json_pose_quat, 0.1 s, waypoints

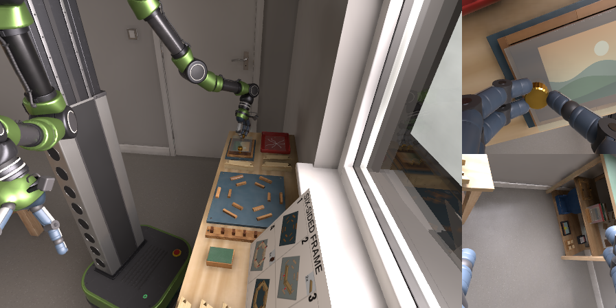R 347 -473 317, 53 -50 -68, 8 -77 63, 126, tips 0 -75 146, 12 74 147, -12 74 147. L 356 573 59, 1 1 -100, -14 -99 -1, 14, tips 0 16 144, 12 -15 145, -12 -16 145. Base. Camera 806 -595 722, -34 77 -53, 91 41 0
{"right": {"position": [0.347, -0.473, 0.317], "rotation": [0.313, 0.908, 0.130, 0.248], "gripper": 0.126, "thumb": [0.000, -0.075, 0.146], "index": [0.012, 0.074, 0.147], "middle": [-0.012, 0.074, 0.147]}, "left": {"position": [0.356, 0.573, 0.059], "rotation": [0.006, -0.998, 0.069, -0.005], "gripper": 0.014, "thumb": [0.000, 0.016, 0.144], "index": [0.012, -0.015, 0.145], "middle": [-0.012, -0.016, 0.145]}, "base": [0.000, 0.000, 0.000]}

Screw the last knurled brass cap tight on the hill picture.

{"right": {"rotation": [0.309, 0.909, 0.132, 0.248]}, "left": {"position": [0.355, 0.575, 0.060], "rotation": [0.002, -0.922, 0.387, -0.002], "gripper": 0.001, "thumb": [0.000, -0.004, 0.135], "index": [0.012, -0.001, 0.140], "middle": [-0.012, -0.001, 0.140]}}
